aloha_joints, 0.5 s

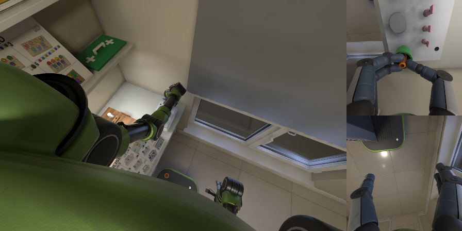R joints -1 -38 112 0 -108 1, 153 -219 118, 11 0 -99, 99 0 11, 126, tips 0 -75 146, 12 74 147, -12 74 147. L joints 1 24 56 -40 -77 -90, 604 292 142, -1 -1 -100, 13 99 -2, 2, tips 0 10 130, 12 -8 130, -12 -9 130. Torso joints 833. Base. Head 25 62. Camera 91 27 1040, 42 20 -88, 42 -91 0
[0.009, 0.413, 0.972, -0.697, -1.340, -1.566, 0.01, 0.000, 0.010, 0.130, 0.012, -0.008, 0.130, -0.012, -0.009, 0.130, -0.014, -0.665, 1.962, 0.005, -1.887, 0.010, 1.00, 0.000, -0.075, 0.146, 0.012, 0.074, 0.147, -0.012, 0.074, 0.147, 0.833, 0.000, 0.000, 0.000, 0.436, 1.082]

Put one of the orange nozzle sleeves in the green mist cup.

[0.009, 0.413, 0.972, -0.697, -1.340, -1.566, 0.14, 0.000, 0.019, 0.130, 0.012, -0.018, 0.131, -0.012, -0.020, 0.130, -0.014, -0.665, 1.962, 0.005, -1.887, 0.010, 1.00, 0.000, -0.075, 0.146, 0.012, 0.074, 0.147, -0.012, 0.074, 0.147, 0.833, 0.000, 0.000, 0.000, 0.437, 1.082]
